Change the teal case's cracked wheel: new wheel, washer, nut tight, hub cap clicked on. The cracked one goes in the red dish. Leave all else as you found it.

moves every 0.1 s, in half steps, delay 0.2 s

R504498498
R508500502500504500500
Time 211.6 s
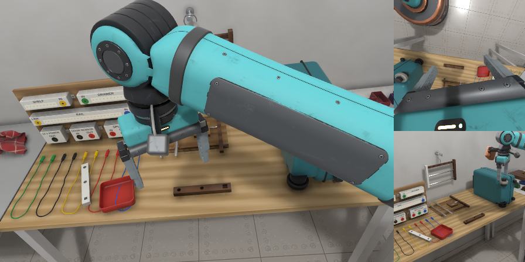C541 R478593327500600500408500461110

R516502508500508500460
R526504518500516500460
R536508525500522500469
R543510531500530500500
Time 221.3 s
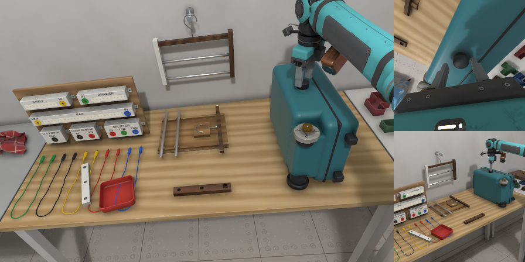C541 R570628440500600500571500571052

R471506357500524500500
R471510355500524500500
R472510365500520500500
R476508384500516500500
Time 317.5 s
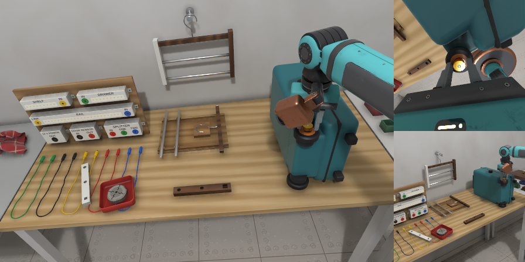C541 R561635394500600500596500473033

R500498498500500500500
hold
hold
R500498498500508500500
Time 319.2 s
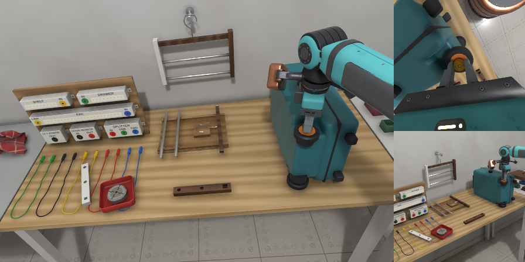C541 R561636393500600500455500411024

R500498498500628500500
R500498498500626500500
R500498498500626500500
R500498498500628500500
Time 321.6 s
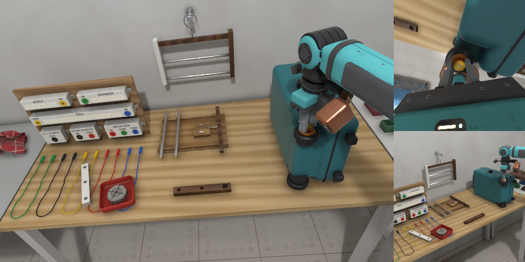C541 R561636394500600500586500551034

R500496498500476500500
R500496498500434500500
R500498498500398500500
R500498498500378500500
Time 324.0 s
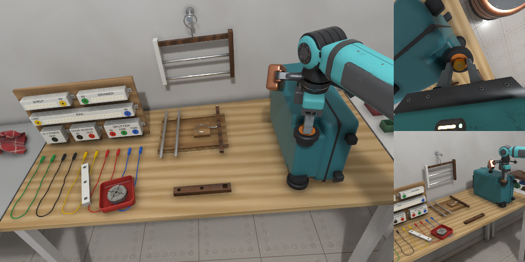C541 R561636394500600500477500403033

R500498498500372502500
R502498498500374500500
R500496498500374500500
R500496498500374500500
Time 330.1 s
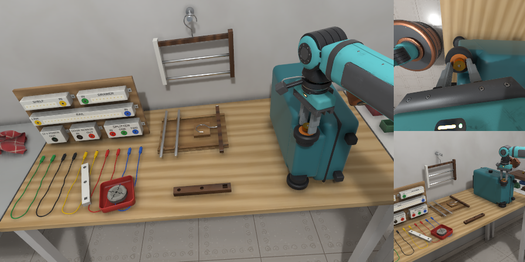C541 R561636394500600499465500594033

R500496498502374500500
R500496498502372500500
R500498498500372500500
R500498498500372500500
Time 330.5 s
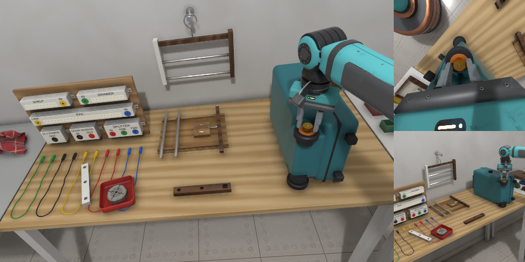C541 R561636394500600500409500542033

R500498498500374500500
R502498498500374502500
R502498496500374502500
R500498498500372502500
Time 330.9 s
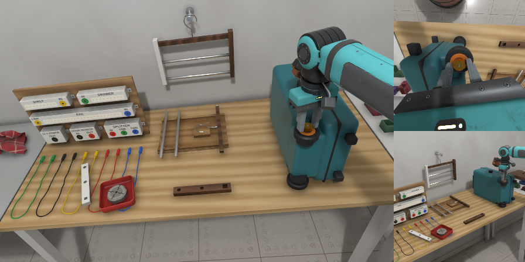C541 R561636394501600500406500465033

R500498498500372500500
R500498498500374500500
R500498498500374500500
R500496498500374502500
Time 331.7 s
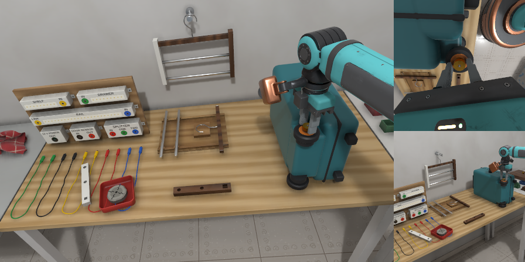C541 R561636394500600500526500403033

R500498498500380500500
R500498498500418500500
R500498498500458500500
hold
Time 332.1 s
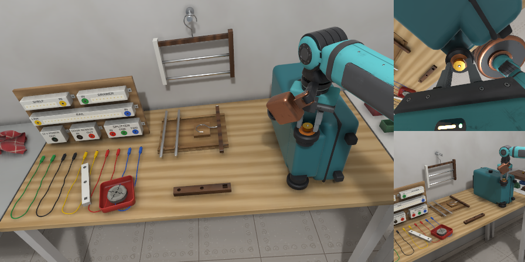C541 R561636394500600501591500458033

R500498498498498500467
hold
hold
hold
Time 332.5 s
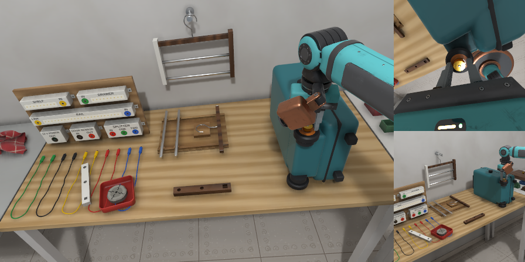C541 R561636394500600500597500476033

R502498498500508500500
R502498498500544500500
R502498498500586500500
R502498498500616500500
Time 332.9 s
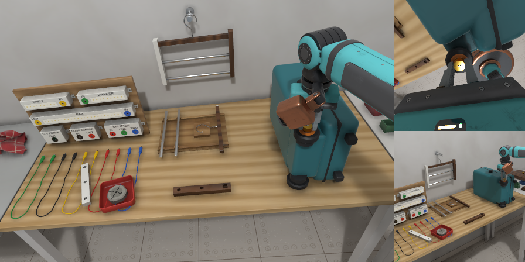C541 R561636394500600500596500473024

R500498498500626500500
R500498498500626500500
R500498498500626500500
R502498498500626500500
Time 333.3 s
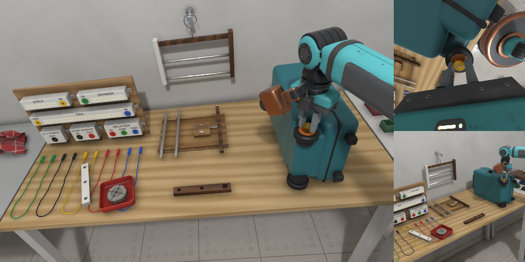C541 R561636394500600500557500418024

R502498498500628500500
R502498498500628498500
R502498498500628498500
R502498498500626500500
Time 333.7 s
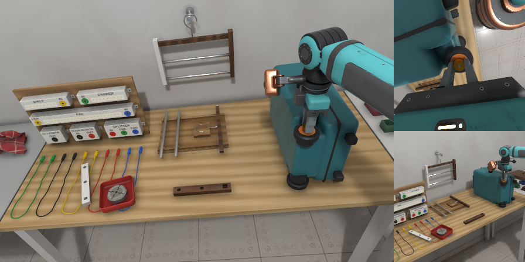C541 R561636394499600500492500400024

R500498498500626500500
R500498498500628500500
R502498498500628500500
R502498498500628500500
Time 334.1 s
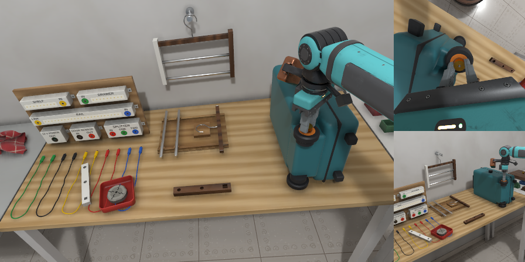C541 R561636394500600500418500442024

R502498498498626500500
R502498498498626500500
R502498498500626500500
R502498498500628500500
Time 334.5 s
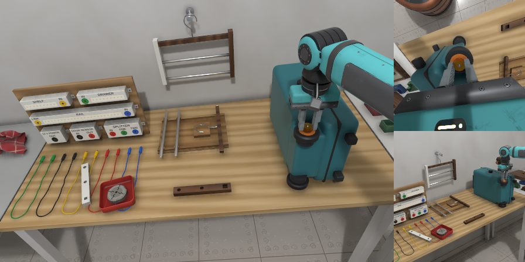C541 R561636393500600500402500517024

R502498498500628500500
R502498498500628500500
R502498498500626500500
R502498498500626500500
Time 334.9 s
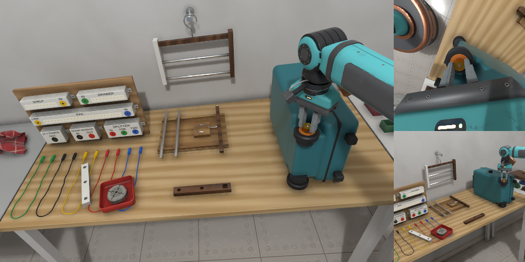C541 R561636393500600500443500582024

R502498498500628500500
R502498498500628500500
R502498498500628500500
R502498498500626500500
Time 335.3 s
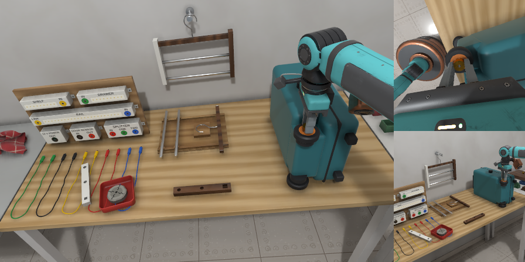C541 R561636394500600500518500598024

R502498498500620500500
R502498498500584500500
hold
hold
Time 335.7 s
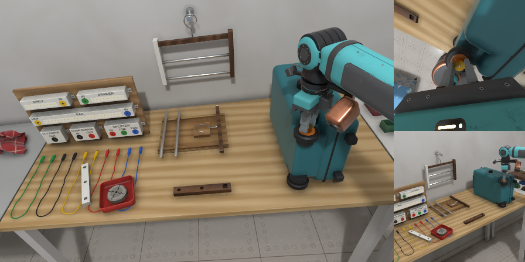C541 R561636394500600500580500560024

hold
R502498498500500500500
hold
R502498498500500500510
R502498498500498500509
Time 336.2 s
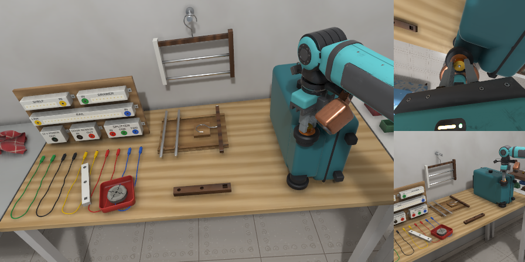C541 R561636394500600500586500550024

hold
hold
R500498498500492500500
R500498498500456500500
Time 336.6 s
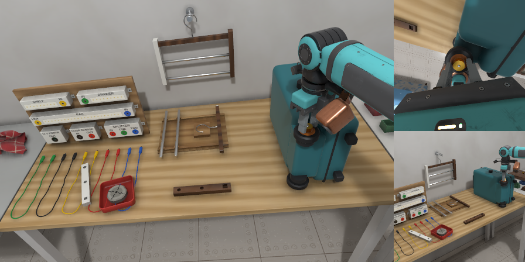C541 R561636394500600500586500551033

R500498498500416500500
R500498498500386500500
R500498498500376500500
R500498498500372500500
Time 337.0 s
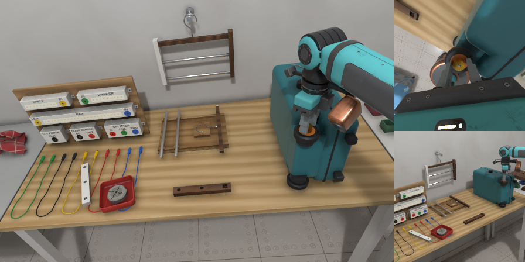C541 R561636394500600500566500575033

R500496498500372500500
R500496498502372500500
R500498498502374500500
R500498498502374500500
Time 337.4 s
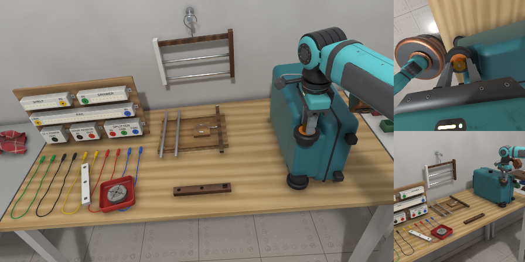C541 R561636394500600499493501600033

R500498498500374500500
R500498498500372500500
R500498498500372500500
R502498498502372500500
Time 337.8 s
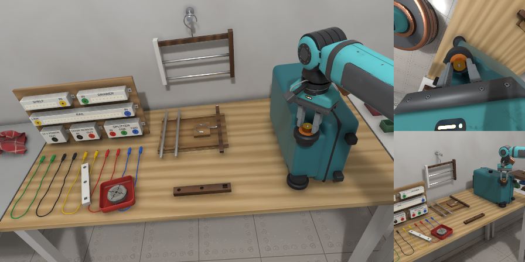C541 R561636394500600500425500566033

R502498498502374500500
R500498498500374502500
R500498498500374502500
R500498498500372500500
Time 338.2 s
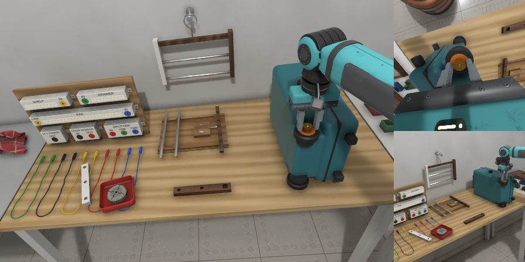C541 R561636394500600500400500494033

R502498498500372500500
R500496498500372500500
R500498498500374502500
R500498498500374502500
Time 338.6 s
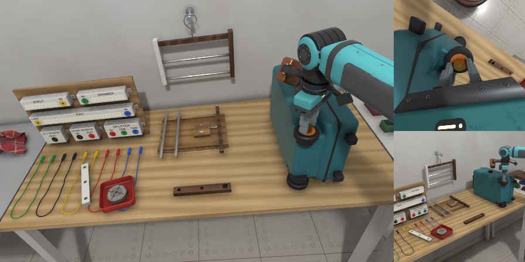C541 R561636394501600500434500425033

R502498498500374502500
R500498498500372500500
R500498498500380500500
R500498498500416500500
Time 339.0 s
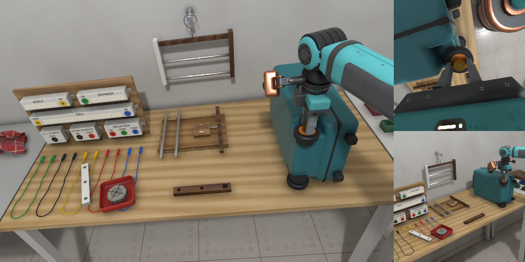C541 R561636394500600500506500400033

hold
hold
R500496498500500500467
R500496498500500500500
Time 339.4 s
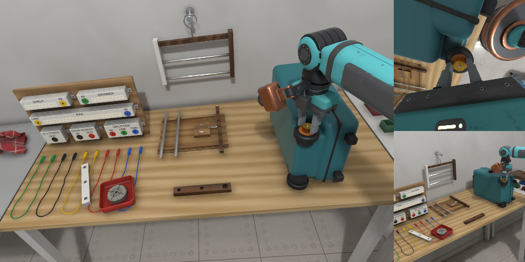C541 R561636394500600500551500414033

hold
hold
R500498498500508500500
R500498498500542500500
R500498498500582500500
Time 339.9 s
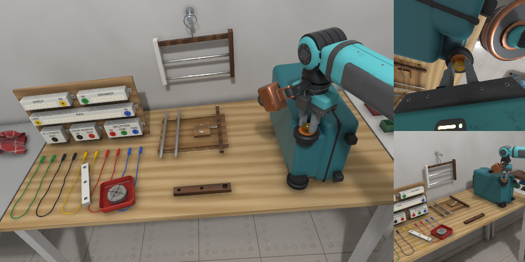C541 R561636394500600500551500414024

R500498498500610500500
R500498498500620500500
R500498498500622500500
R500498498500622500500
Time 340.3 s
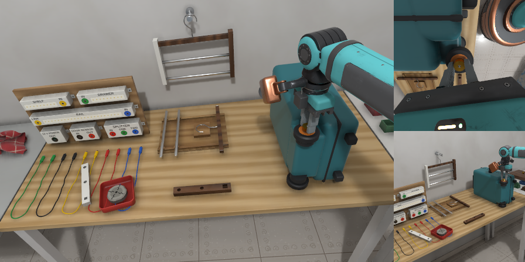C541 R561636394500600500513500401024

R500498498500622500500
R500498498500622500500
R500498498500622500500
R500498498500622500500
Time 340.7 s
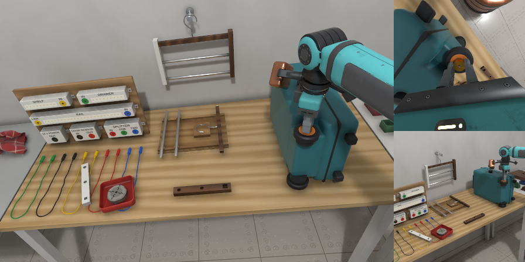C541 R561636393500600500442500419024

R500498498500622500500
R502498498500620500500
R502498498500608500500
R502498500500594500500
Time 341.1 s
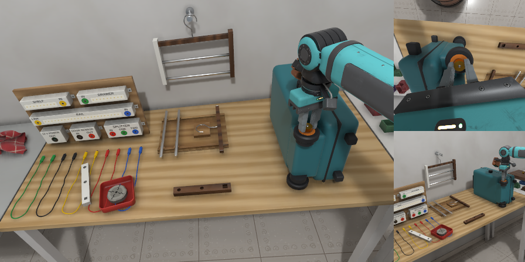C541 R561636393500600500402500480024

R502498498500584500500
R502498498500580500500
R502498498500578500500
R502498498500578500500
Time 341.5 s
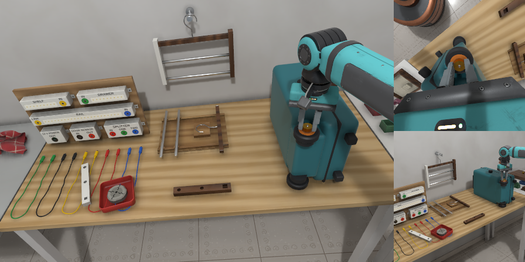C541 R561636393500600500409500541024

R502498498500580500500
R502498498500578500500
R502498498500562500500
R502496498500546500500
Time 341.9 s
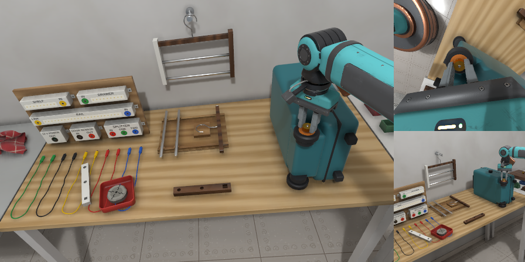C541 R561636393500600500438500578024

R500498498500482500500
hold
hold
hold
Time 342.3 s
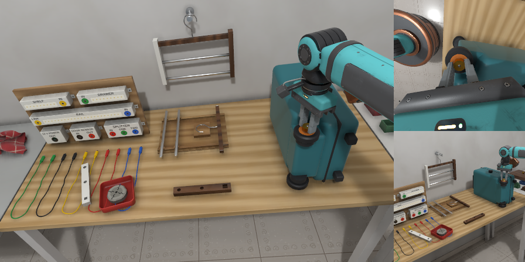C541 R561636394500600500459500591025

hold
R500498498500500500514
hold
hold
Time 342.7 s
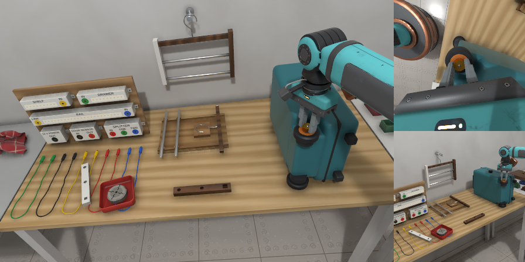C541 R561636394500600500449500586024

hold
R500492498
R500480498
R502464498
R502448498
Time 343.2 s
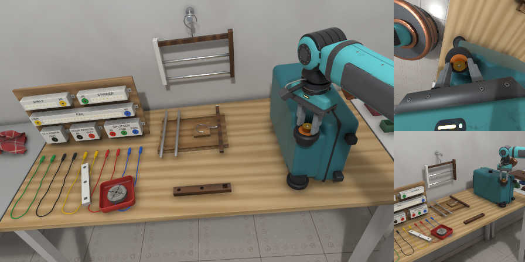C541 R561636394500600500449500586038

R504444506
R506450524
R511468554500500500514
R518484586
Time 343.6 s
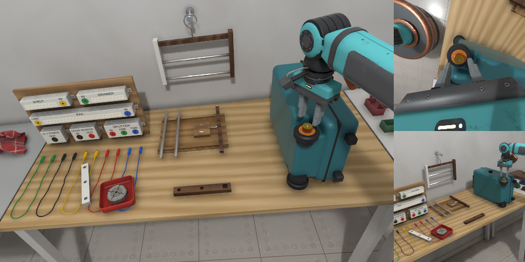C541 R561627394500600500449500586038

R524494610
R526498626
R528500631
R528500629
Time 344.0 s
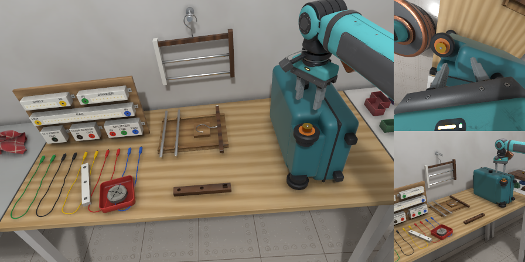C541 R564625410500600500449500586052

R526500616
R520500598
R515498572
R509498548
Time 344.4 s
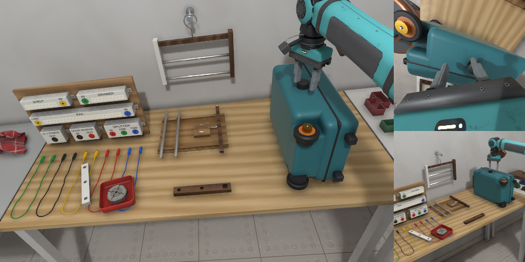C541 R569625433500600500449500586052

R506496526
hold
hold
R500498498
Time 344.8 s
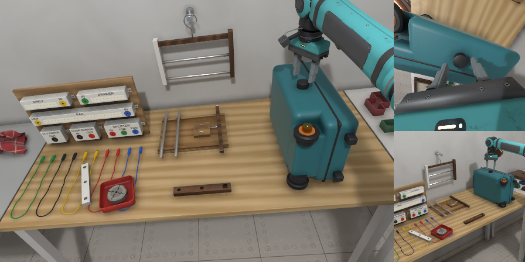C541 R571625441500600500449500586052

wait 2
R500506500
R502516500
R502528500
R500536498
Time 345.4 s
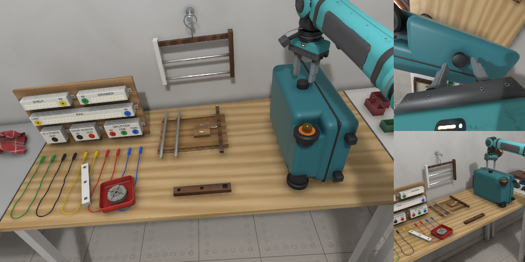C541 R571626442500600500449500586052

R500532498
R500524498
R500512498
hold
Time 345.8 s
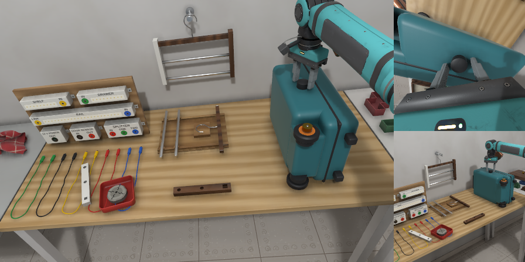C541 R571632442500600500449500586052

hold
hold
R500496498500500500460
R500496498500500500460
R500496498500500500460
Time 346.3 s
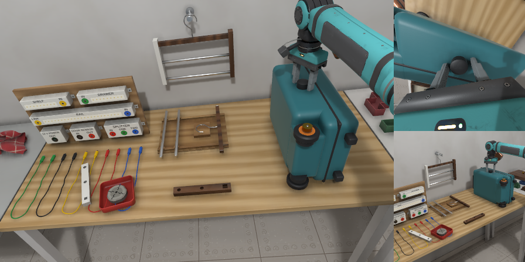C541 R571633442500600500449500586052

R498498496500500500490
R498492496500500500490
R498484496502500500490
R500478498
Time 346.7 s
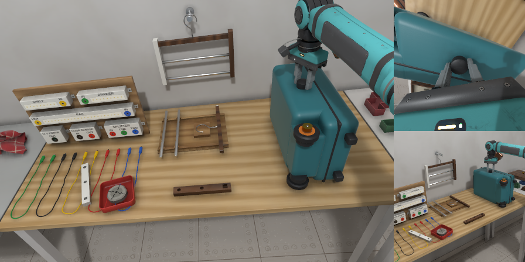C541 R571633442500600500449500586037

R500476498
R500480498
hold
hold
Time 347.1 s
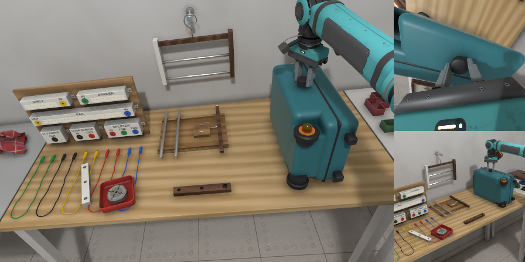C541 R571630442500600501449499586037

hold
R496498486
R495498472
R489496446
R483496422
